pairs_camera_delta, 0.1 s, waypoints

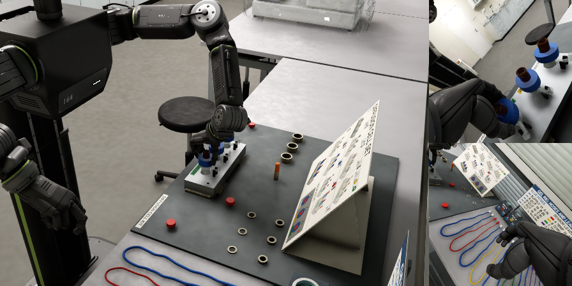R -289 157 810, -2 84 54, 99 10 -12, 42, tips 13 12 105, 20 66 105, 5 67 105, -8 33 55, -18 33 50. L -27 42 1239, -2 84 55, 74 38 -55, 43, tips 12 -8 104, 20 -64 105, 5 -64 105, -8 -36 47, -18 -35 43. Base. Camera 1602, 3 -84 -54

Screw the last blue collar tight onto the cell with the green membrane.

R: position x=+0 y=+0 z=-1 grip=+1 thumb thumb_x=+0 thumb_y=+1 thumb_z=+0 index index_x=+0 index_y=+0 index_z=+0 middle middle_x=+0 middle_y=+0 middle_z=+0 ring ring_x=+0 ring_y=+0 ring_z=-1 little little_x=+0 little_y=+0 little_z=+0 | L: position x=+0 y=+1 z=-1 rotation rx=-0.2 ry=-0.6 rz=-0.4 grip=+11 thumb thumb_x=+0 thumb_y=+5 thumb_z=+0 index index_x=+0 index_y=-8 index_z=+0 middle middle_x=+0 middle_y=-11 middle_z=+0 ring ring_x=+0 ring_y=+1 ring_z=+3 little little_x=+0 little_y=+1 little_z=+2 | base forward=+0 left=+0 turn_left=+0.0
